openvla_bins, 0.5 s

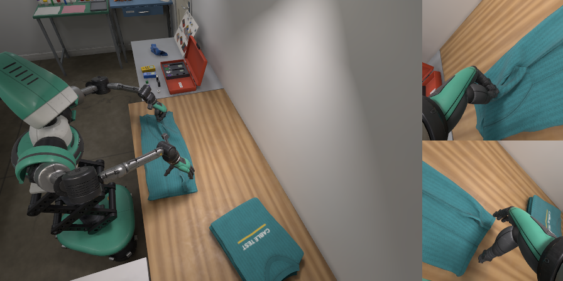R -162 162 1138, -34 70 63, 89 2 46, 96, tips 15 -12 123, 21 106 124, 4 106 125, -13 107 122, -28 104 102. L -326 -129 1464, -28 69 66, -91 3 -42, 0, tips 13 -44 124, 21 -47 125, 5 -49 127, -13 -47 122, -28 -49 109. Base. Camera 1100, 4 -67 -74

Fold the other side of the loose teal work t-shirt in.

128 128 128 128 128 128 255 128 128 128 128 128 128 128 128 128 128 128 128 128 128 128 141 107 111 134 142 117 0 128 128 128 128 128 128 128 128 128 128 128 128 128 128 128 128 128 128
